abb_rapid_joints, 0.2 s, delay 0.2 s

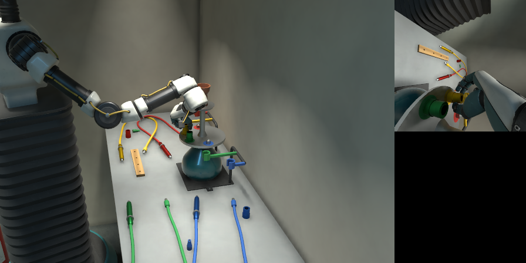R joints 39 29 70 75 -107 -124, 541 -315 224, 47 28 -84, -50 87 0, 27, tips 15 26 124, 24 67 125, 7 67 125, -10 40 66, -21 39 60. Torso joints 432. Base. Camera -152 -1603 922, 45 77 -44, 87 -50 1
MoveAbsJ [39.0,29.3,70.3,75.0,-107.0,-123.8], vmax, fine, tool0;
g_MoveTo 26.6;
Set_thumb [15.1,25.7,124.4];
Set_index [23.8,67.0,124.9];
Set_middle [6.7,67.4,125.4];
Set_ring [-10.0,40.1,65.6];
Set_little [-21.1,39.2,59.7];
Set_torso [431.7];
Set_base [0.0,0.0,0.0];

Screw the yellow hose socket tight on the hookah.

MoveAbsJ [35.1,30.6,76.2,75.9,-102.0,-117.2], vmax, fine, tool0;
g_MoveTo 5.8;
Set_thumb [15.1,26.3,124.7];
Set_index [23.9,59.1,125.8];
Set_middle [6.7,58.8,125.5];
Set_ring [-10.0,40.1,65.8];
Set_little [-20.7,39.2,59.8];
Set_base [0.0,0.1,0.0];
